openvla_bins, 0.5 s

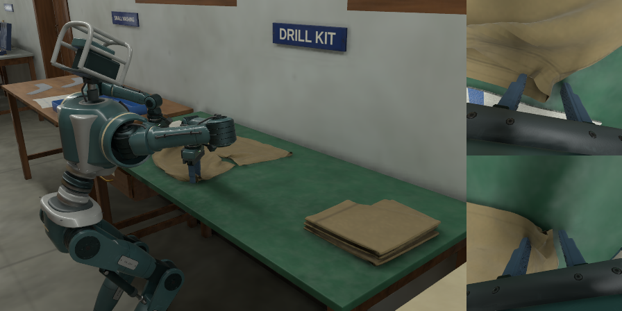R -144 82 1793, 3 94 35, -28 34 -90, 46. L -343 -41 2146, 3 94 35, -75 26 -61, 56. Base. Camera 1519, -4 -94 -35

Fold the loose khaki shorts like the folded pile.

128 131 129 128 128 128 88 127 130 128 128 128 128 108 128 128 128
